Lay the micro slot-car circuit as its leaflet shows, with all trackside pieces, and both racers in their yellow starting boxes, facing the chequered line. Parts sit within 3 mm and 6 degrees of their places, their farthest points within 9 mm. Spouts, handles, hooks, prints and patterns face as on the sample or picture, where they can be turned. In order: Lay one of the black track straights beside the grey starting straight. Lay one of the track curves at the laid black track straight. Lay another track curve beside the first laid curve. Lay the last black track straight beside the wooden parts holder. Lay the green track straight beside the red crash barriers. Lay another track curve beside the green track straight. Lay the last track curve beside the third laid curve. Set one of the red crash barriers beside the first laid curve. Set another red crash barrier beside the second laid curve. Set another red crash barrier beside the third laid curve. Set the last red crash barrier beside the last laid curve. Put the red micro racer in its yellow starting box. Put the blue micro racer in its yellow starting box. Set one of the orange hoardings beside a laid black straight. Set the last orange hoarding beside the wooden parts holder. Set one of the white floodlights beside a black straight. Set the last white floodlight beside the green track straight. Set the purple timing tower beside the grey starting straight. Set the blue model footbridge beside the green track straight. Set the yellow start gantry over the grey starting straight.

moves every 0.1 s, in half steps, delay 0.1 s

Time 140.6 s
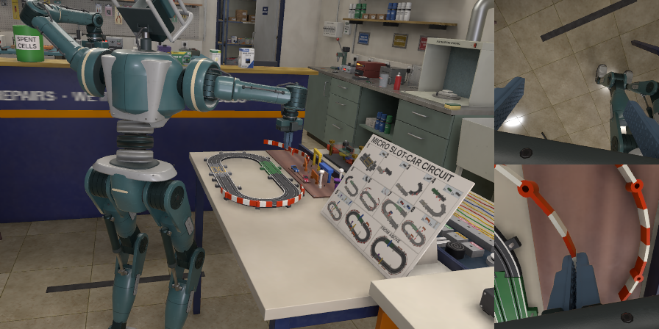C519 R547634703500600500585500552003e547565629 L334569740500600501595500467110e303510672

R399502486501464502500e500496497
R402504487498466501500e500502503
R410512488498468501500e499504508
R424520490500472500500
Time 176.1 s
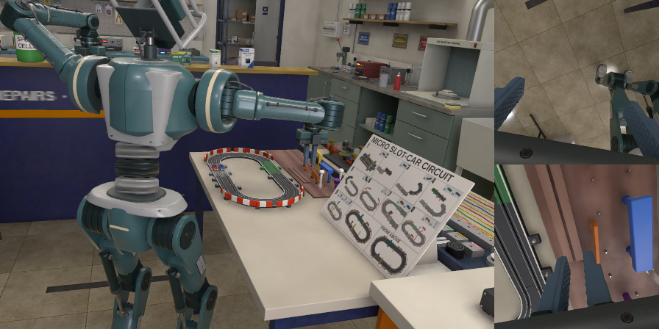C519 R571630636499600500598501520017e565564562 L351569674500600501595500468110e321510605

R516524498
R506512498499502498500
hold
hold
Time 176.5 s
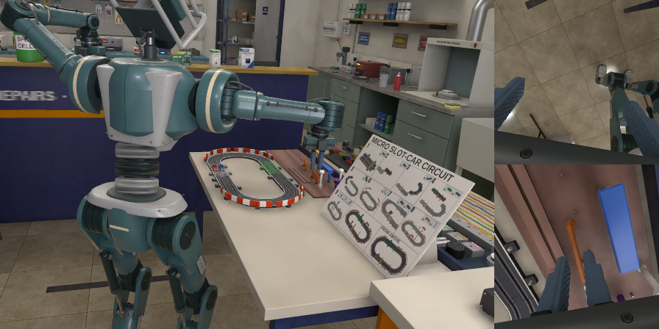C519 R574633636500600499599500515017e565565563 L351569674500600501595500468110e321511605

hold
R500512500
R500524500
R500526500
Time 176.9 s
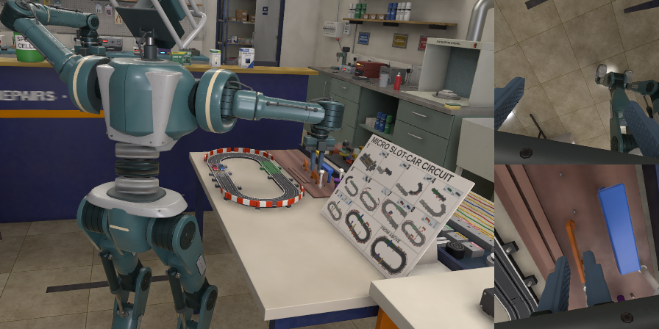C519 R574636636500600499599500515017e565566563 L351569674500600501595500468110e321511605

R500522500
R500518500
R500516500
hold
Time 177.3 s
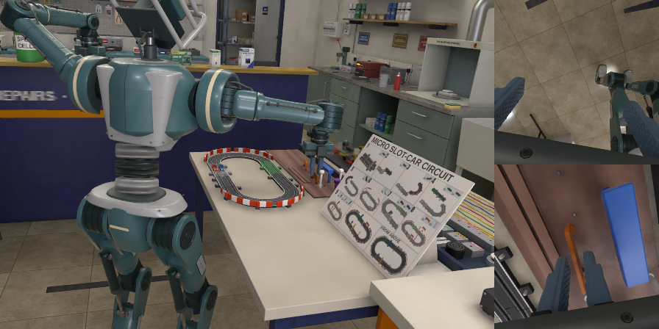C519 R574640636500600499599500515017e565567564 L351569674500600501595500468110e321510605

hold
R500500500
R500500500501500502484
hold
hold
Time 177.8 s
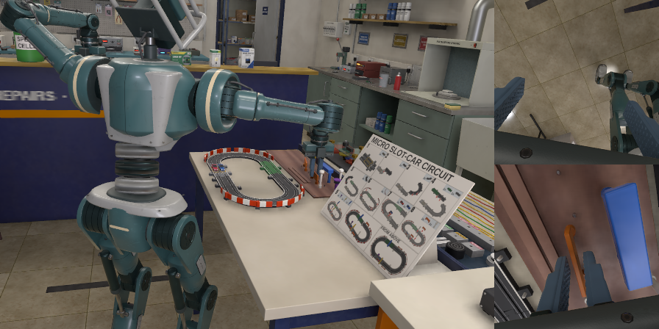C519 R574640636500600500599500515009e565567563 L351569674500600501595500468110e321511605

hold
hold
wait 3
R500480500
R493462498
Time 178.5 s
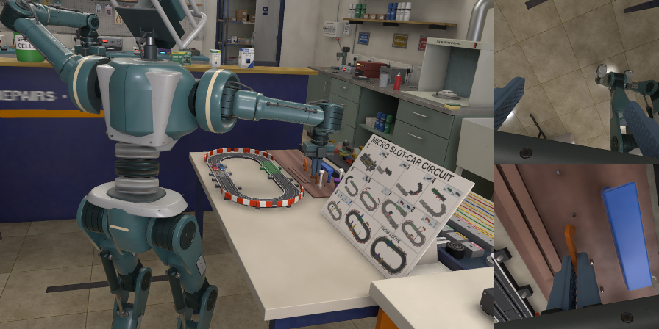C519 R574640636499600500599501515004e565567563 L351569674500600501595500468110e321511605

R464454492500498500500
R432460486
R411474482499498498500
R402490479500496500500
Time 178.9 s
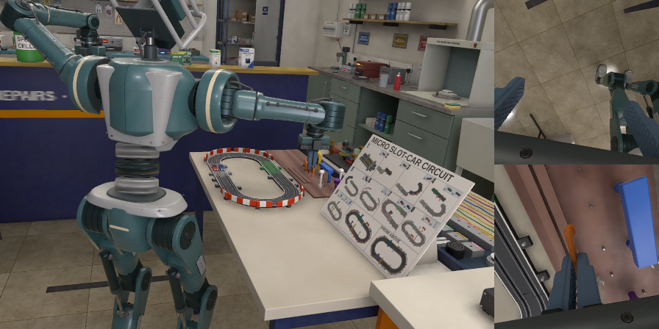C519 R565631634500600500599500516004e565565559 L351569674500600501595500468110e321511605

R398498477
R395500477498496501500
R396500478498496501500e500496510
R396500478498496501500
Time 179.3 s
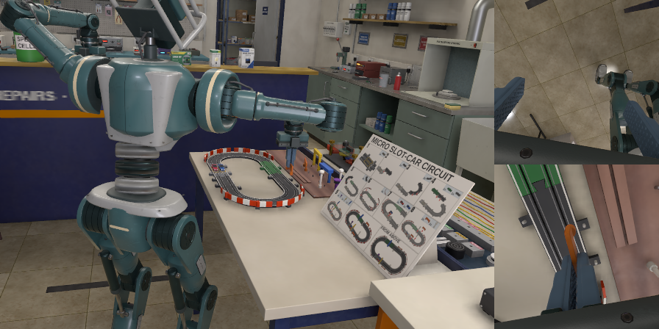C519 R543630629500600500598500519004e565565559 L351569674500600501595500468110e321510605

R396500478501496502500
R396500478501496502500
R396500478498496501500
R398500477498496501500
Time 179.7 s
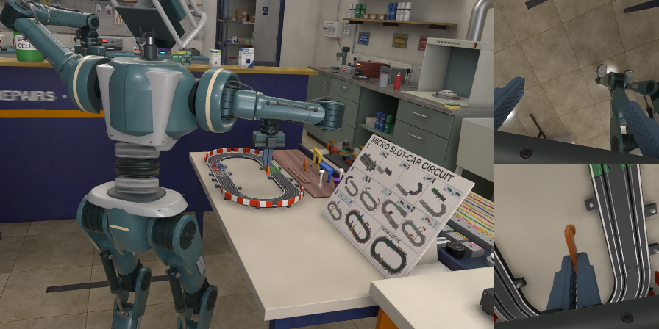C519 R521630625500600501598500522004e564566566 L351569674500600501595500468110e321510605

R398500477
R398500477500496500500
R396502478e471516582
R399504479498496501500
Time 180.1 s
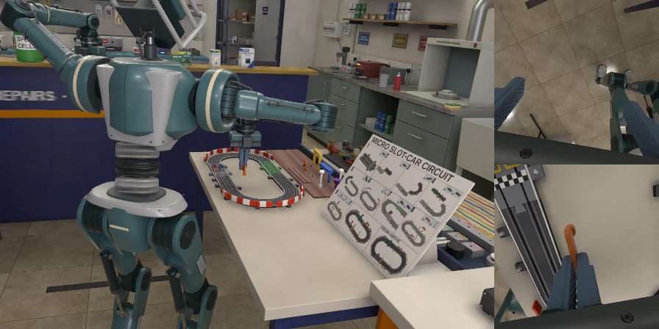C519 R499631620501600500597499525004e560570580 L351569674500600501595500468110e321510605

R408508482
R424518482500498503500
R450524487
R474524495
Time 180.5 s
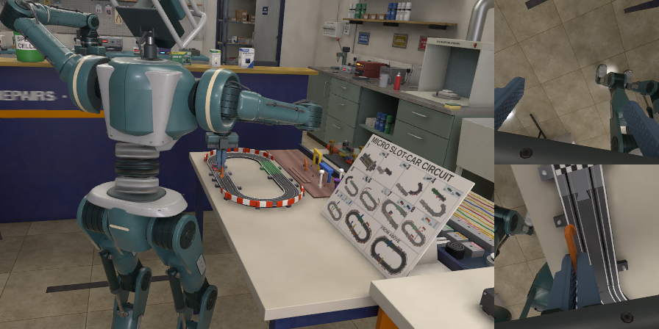C519 R481633616500600500596500526004e552576593 L351569674500600501595500468110e321510605

R490516500500500500500
hold
hold
hold
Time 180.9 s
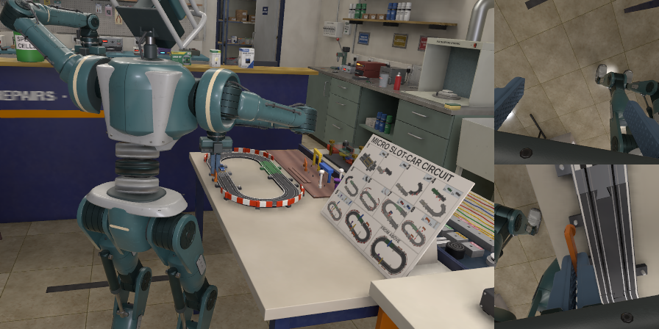C519 R479636616500600500596500526004e551577594 L351569674500600501595500468110e321510605

hold
R504502502
R508504507
R508504507
R505504504
R501508502
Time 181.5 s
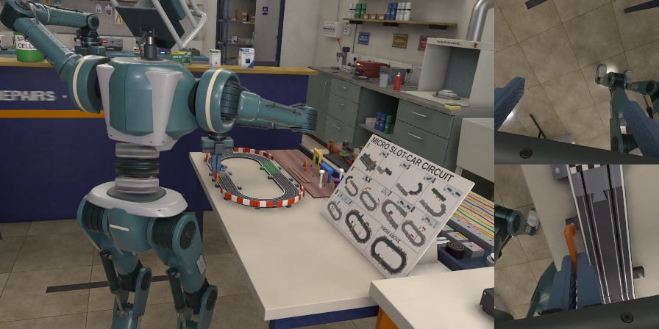C519 R481637617500600499596500526004e552577593 L351569674500600501595500468110e321510605

R501514502
R500518500
R500516500
R500510500
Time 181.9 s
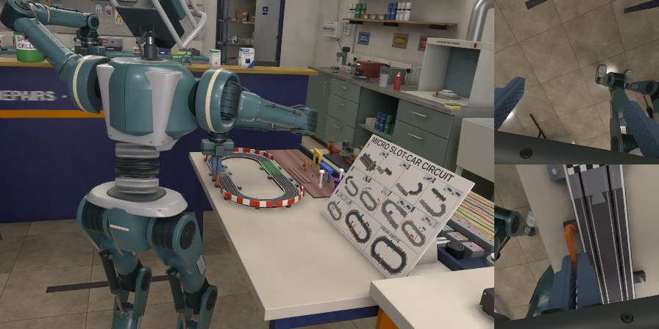C519 R481640617500600499596500526004e552579593 L351569674500600501595500468110e321510605

hold
hold
R500504500500500500510
hold
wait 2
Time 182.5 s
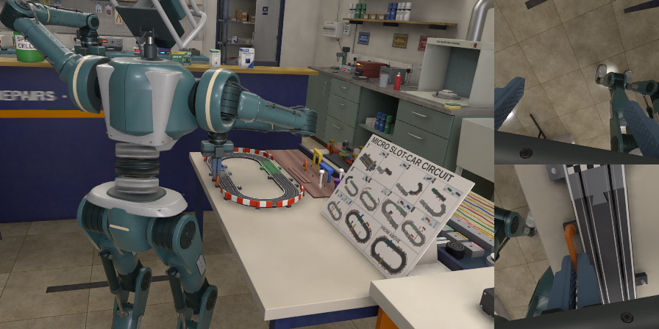C519 R481640617500600500596500526004e552579593 L351569674500600501595500468110e321510605

hold
hold
hold
hold
R500486500
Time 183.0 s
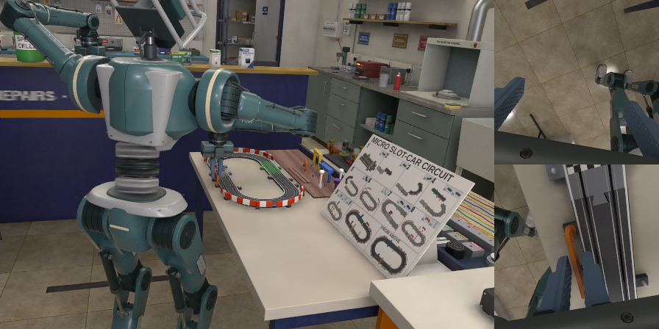C519 R481640617500600500596500526014e552579593 L351569674500600501595500468110e321510605

R503464500
R520446513500502500500
R547438529500506500500
R572450546500508500503
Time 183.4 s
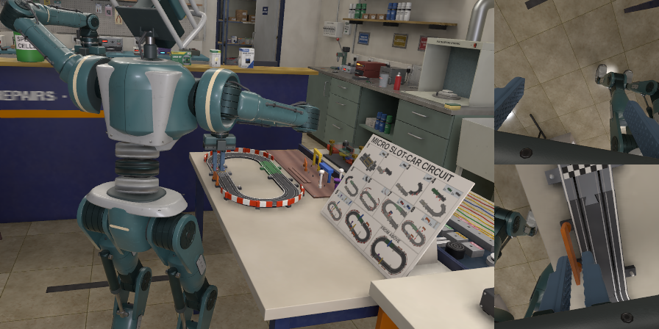C519 R485631620500600500597500525014e555573591 L351569674500600501595500468110e321510605

R588474554500510500500
R595494559500510500500
R597500559502510499500e520480460
R597500559502510499500
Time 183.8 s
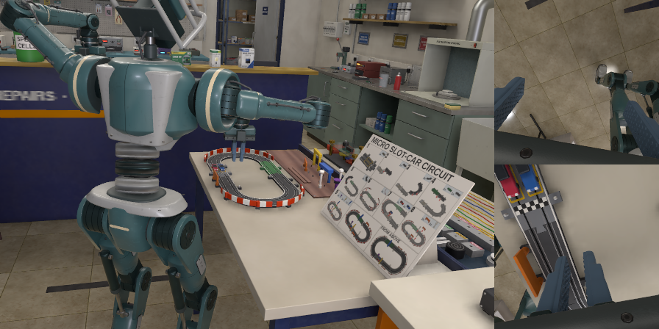C519 R505627632499600500598501518017e560568581 L351569674500600501595500468110e321510605

R596500558499508498500
R596502558499508498500
R597500559502510499500
R597500559502510499500
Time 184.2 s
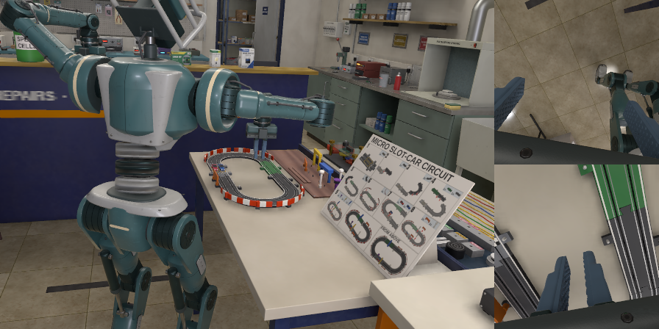C519 R525627644500600500599501511017e561567578 L351569674500600501595500468110e321510605

R597500559502510499500
R596502560500510500500
R596502560500510500500
R595502559500510497500
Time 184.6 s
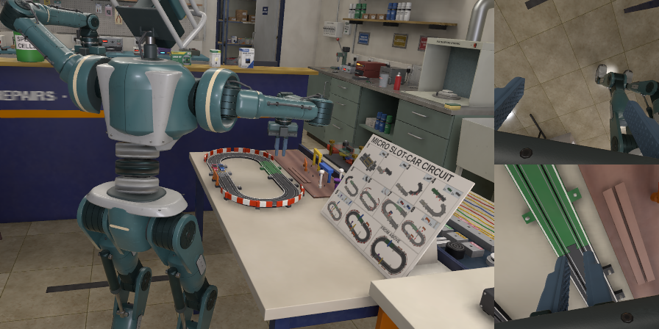C519 R546627656499600499600501503017e560567583 L351569674500600501595500468110e321510605

R596500560500510497500
R592506558502508499500
R583516553502508499500
R563526540500506497500
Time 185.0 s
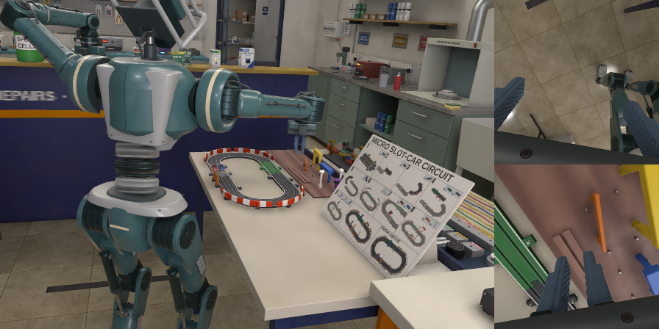C519 R565629668499600500600501497017e554568594 L351569674500600501595500468110e321510605

R536530525
R516526511
R505514504
hold
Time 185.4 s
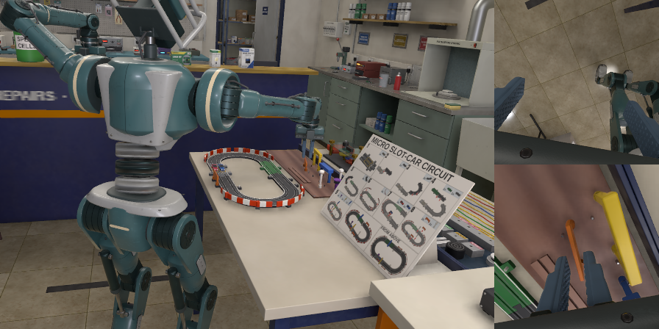C519 R570633671500600500600500496017e550569600 L351569674500600501595500468110e321510605

hold
R497512500
R497524500
R498526501
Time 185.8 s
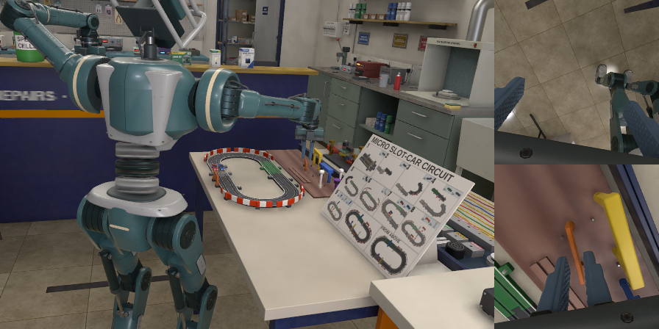C519 R570636671500600500600500496017e549571600 L351569674500600501595500468110e321510605

R500522500
R500518500
R500516500
R498510501
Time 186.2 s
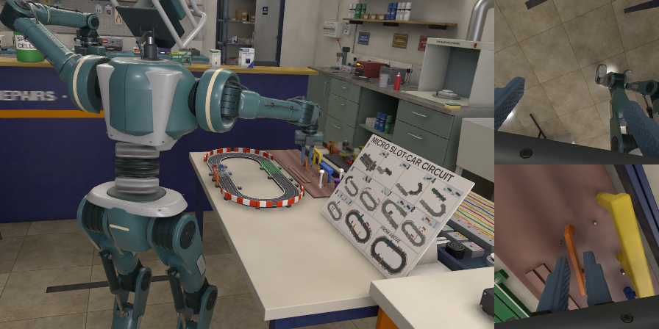C519 R570640671500600500600500496017e548572600 L351569674500600501595500468110e321510605

hold
hold
R500498500500500500483
hold
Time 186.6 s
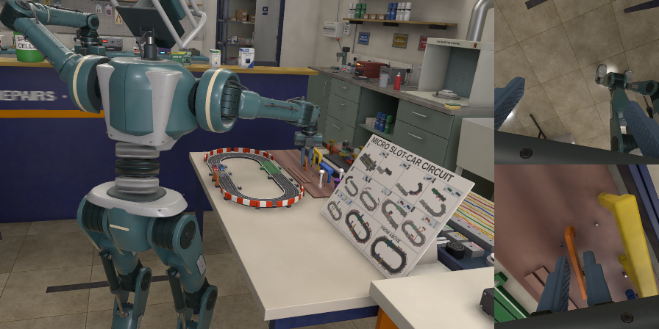C519 R570640671500600500600500496014e548573600 L351569674500600501595500468110e321510605

hold
hold
hold
hold
R500480497
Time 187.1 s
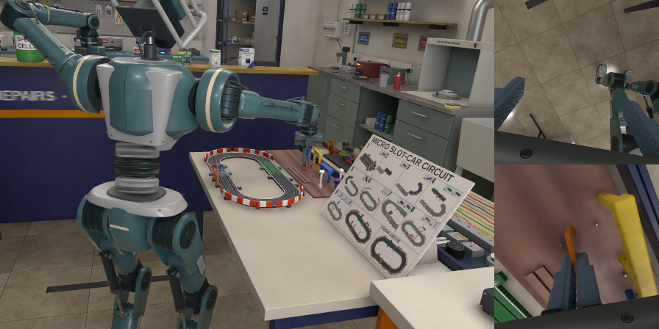C519 R570640671500600500600500496004e548573600 L351569674500600501595500468110e321510605

R497460492500498500500
R487454467500492500500
R475462436500486500500
R467476413501482502500
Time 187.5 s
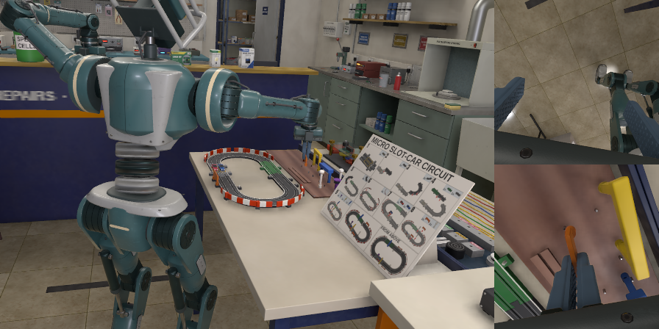C519 R567632665501600500600499501004e555569591 L351569674500600500595500468110e321510605

R460488400500480503500
R456498393498478501500e539484395
R455502391498478501500
R458508399500480503500
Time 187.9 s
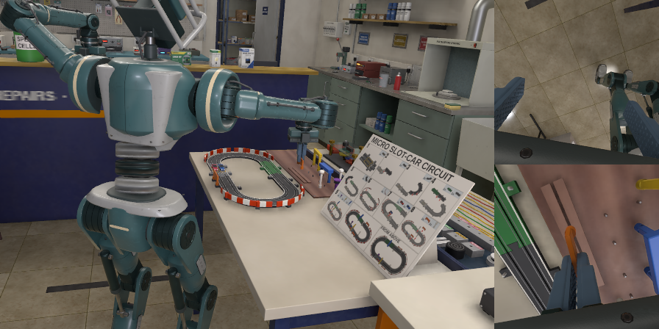C519 R559631643501600501599499516004e564566569 L351569674500600500595500468110e321511605

R463516411500482503500
R472524436498486501500
R484528462
R494522485498496501500
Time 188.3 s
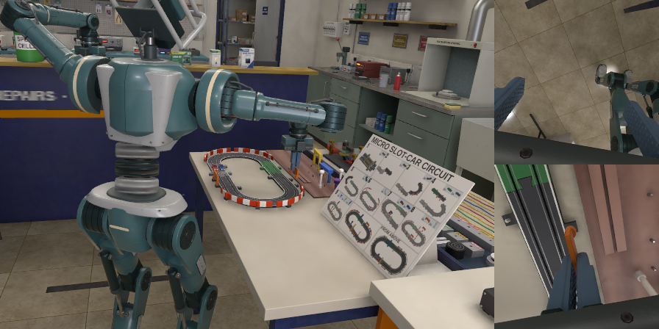C519 R553635629500600500597500526004e566566556 L351569674500600501595500468110e321510605

hold
hold
hold
R502502503
R506504505
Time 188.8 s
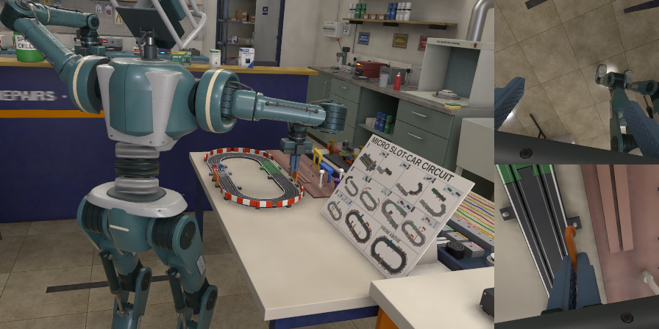C519 R552636629500600500596500527004e566566556 L351569674500600501595500468110e321510605

hold
R504504502
R501508502
R501514502
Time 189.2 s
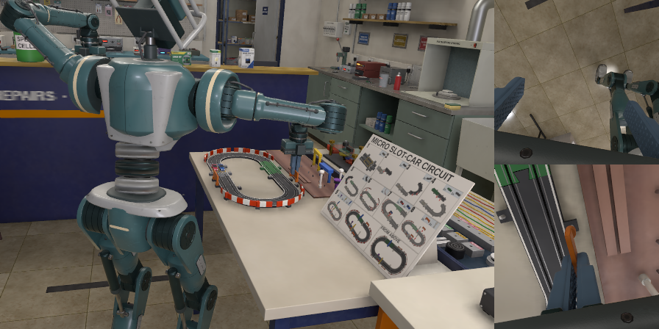C519 R554637629500600500596500527004e565566557 L351569674500600501595500468110e321510605

R500516500
R500516500
R500510500
hold
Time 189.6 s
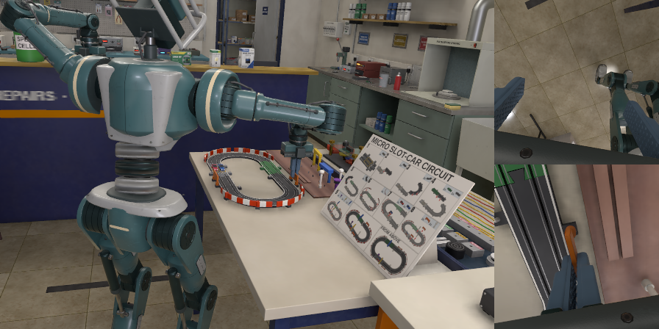C519 R553640629500600500596500527004e565567558 L351569674500600501595500468110e321510605

hold
R500504500500500500510
hold
hold
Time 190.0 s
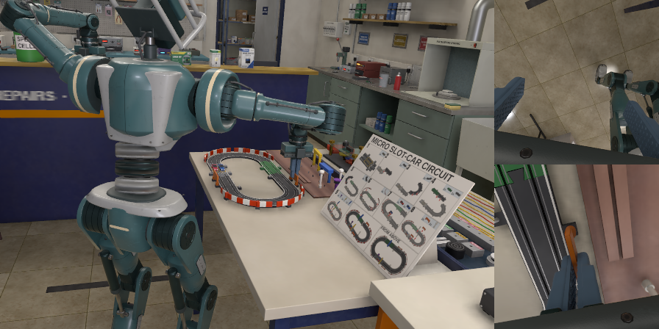C519 R554640629500600500596500527013e565567558 L351569674500600501595500468110e321510605

hold
R500496500
R502478499
R504454499
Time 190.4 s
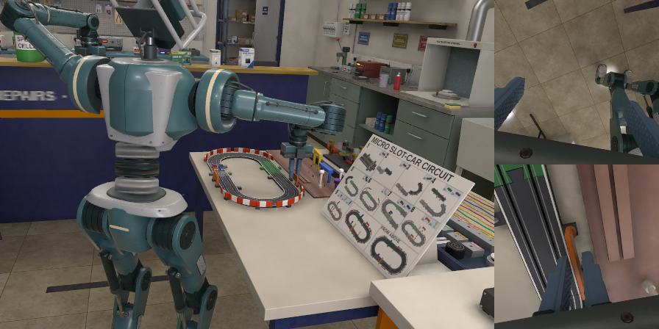C519 R554639629500600500596500527014e565567557 L351569674500600501595500468110e321510605

R518430494
R536420485500500500516
R561434474
R581460464
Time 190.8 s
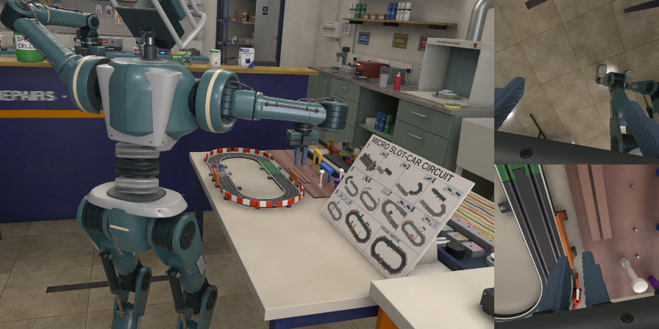C519 R561624626500600500596500527024e566563552 L351569674500600501595500468110e321510605

R585484461
R577500467
R555512476
R530518487
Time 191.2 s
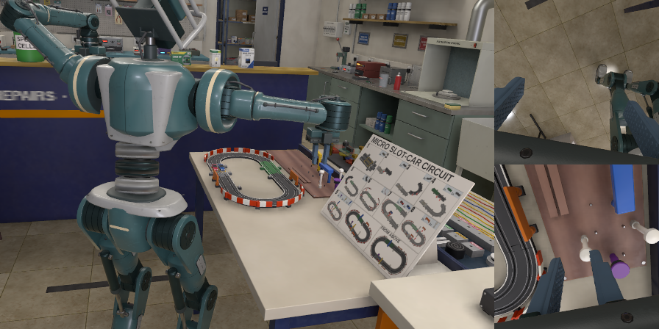C519 R576623619499600500596501527030e565562545 L351569674500600501595500468110e321510605

R514514495
hold
hold
hold
R496514501
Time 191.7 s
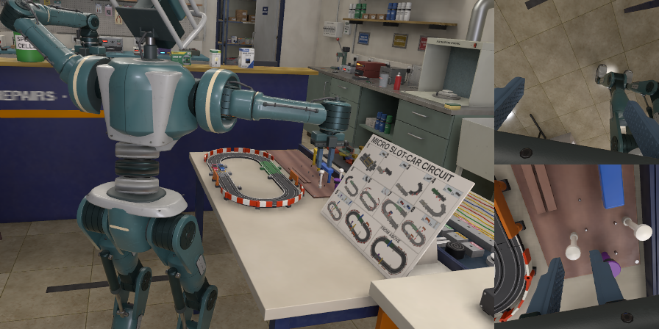C519 R578625619500600500596500527030e565562545 L351569674500600501595500468110e321510605

R494526502
R496530501
R498524501
R500520500
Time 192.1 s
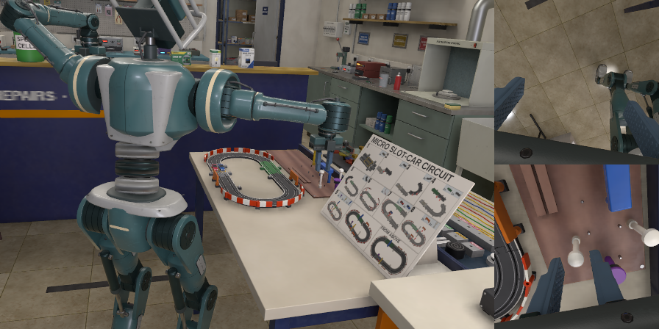C519 R577630619500600500596500527030e565563546 L351569674500600501595500468110e321510605

R500518500
hold
R500504500
hold
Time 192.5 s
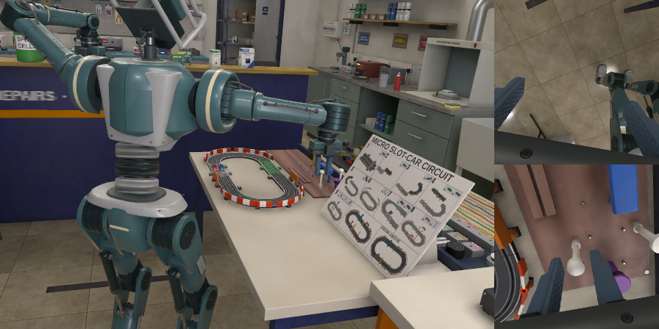C519 R577633619500600500596500527030e565563546 L351569674500600501595500468110e321510605

R500500500500500500478
hold
hold
hold
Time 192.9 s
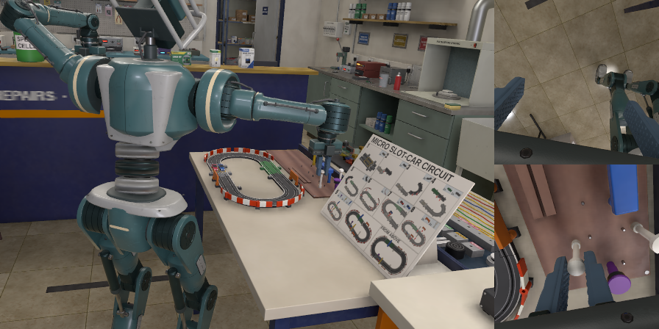C519 R577633619500600500596500527017e565563546 L351569674500600501595500468110e321510605

hold
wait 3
R500478500
R494456499
R468440494
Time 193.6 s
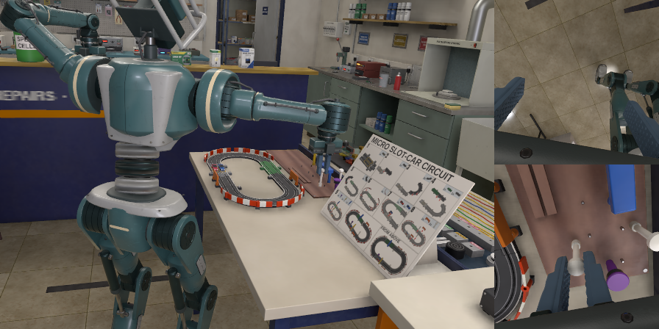C519 R577628619500600500596500527017e565563545 L351569674500600501595500468110e321510605

R439440489
R412458483
R397480483
R388496482
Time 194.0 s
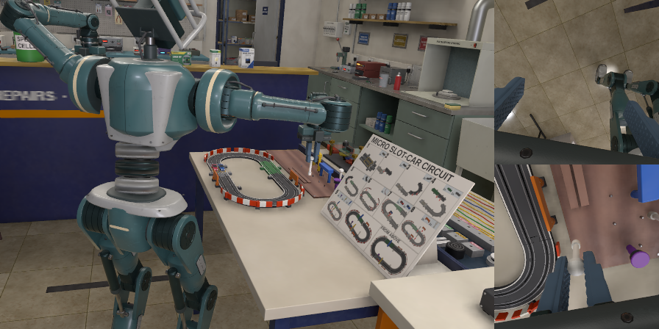C519 R560619616500600500596500527017e565561541 L351569674500600501595500468110e321510605

R387500480
R387500480
R387500480e504498519
R387502480e506498531
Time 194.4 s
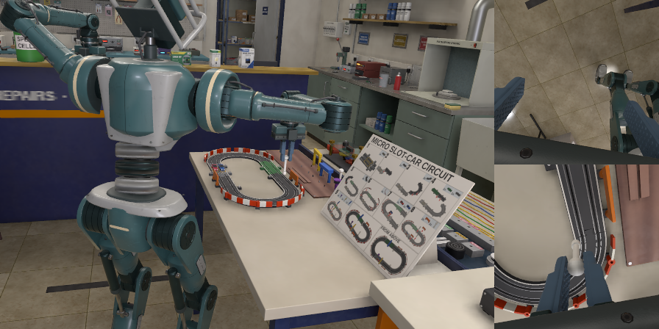C519 R536619612500600500596500527017e565561543 L351569674500600501595500468110e321510605

R388500482500500500500
R388502484
R393506491
R408522502
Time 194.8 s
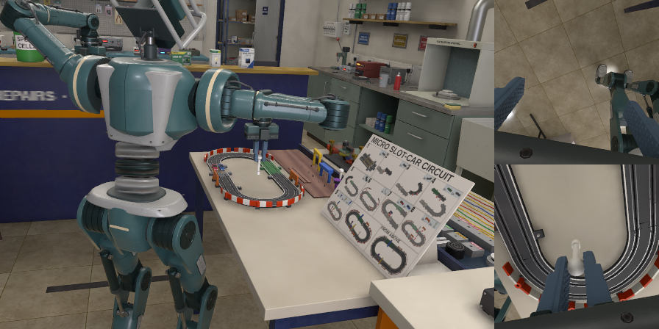C519 R513620609501600500596499527017e566563556 L351569674500600501595500468110e321510605

R426536505
R451540492
R473536478
R491522482
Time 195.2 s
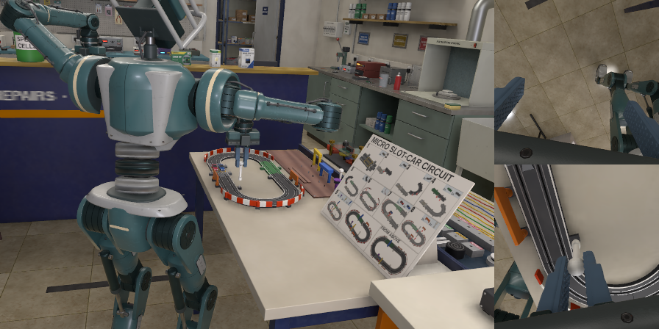C519 R502627607501600500596499527017e564568566 L351569674500600501595500468110e321510605

R498508494
R500500500
hold
hold
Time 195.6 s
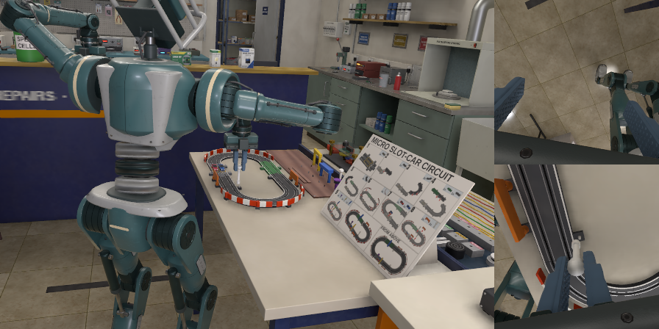C519 R502628606501600500596499527017e564569566 L351569674500600501595500468110e321510605

hold
R504502502
R505502504
R505502504
R504504505
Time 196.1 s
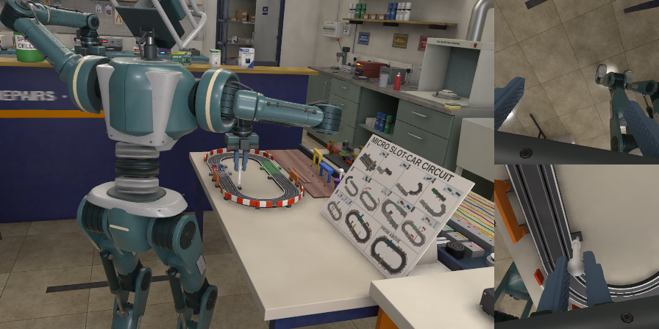C519 R502629607501600500596499527017e564569565 L351569674500600501595500468110e321510605

R502508503
R501514502
R500516500
R500516500
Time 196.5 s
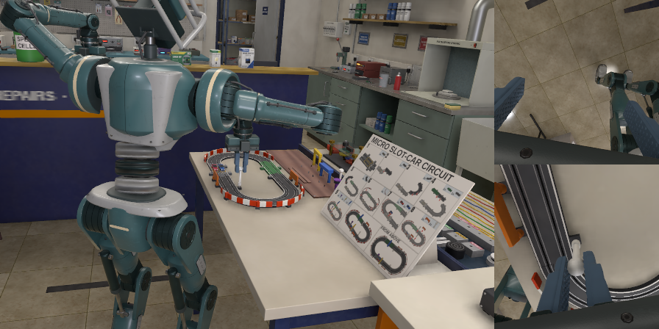C519 R503631607501600500596499527017e564570565 L351569674500600501595500468110e321510605

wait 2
R500500500
hold
R500500500500500500510
hold
